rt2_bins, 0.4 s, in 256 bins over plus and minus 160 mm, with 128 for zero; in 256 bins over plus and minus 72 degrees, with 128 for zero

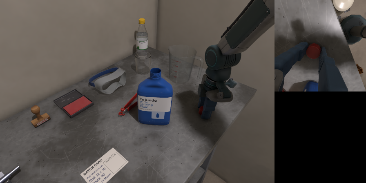R 535 -263 13, 0 1 -100, -69 72 1, 38. Camera 357 268 548, 55 -54 -63, -72 -70 -3

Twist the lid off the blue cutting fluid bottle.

0 128 128 127 128 128 128 108
